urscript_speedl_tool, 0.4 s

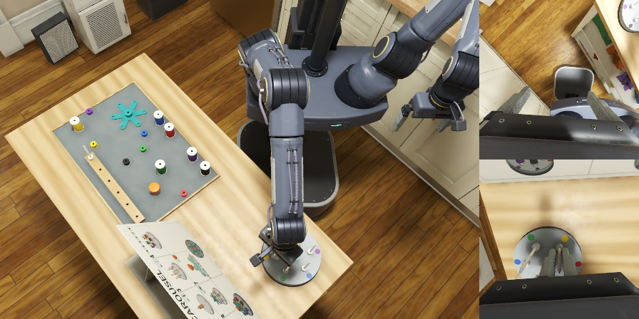R 152 1114 277, 0 100 0, -70 0 72, 12. L 513 890 560, 0 100 0, -100 0 -1, 110. Base. Camera 1185, 4 89 45, 100 -5 0

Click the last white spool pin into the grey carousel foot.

speedl(in_tool([0.001, 0.001, -0.040, 0.00, 0.00, 0.00]), a=5) # right
rq_move(212) # right
speedl(in_tool([0.000, 0.000, 0.000, 0.00, 0.00, 0.00]), a=5) # left
rq_move(0) # left
set_base([0.000, 0.000, 0.000])
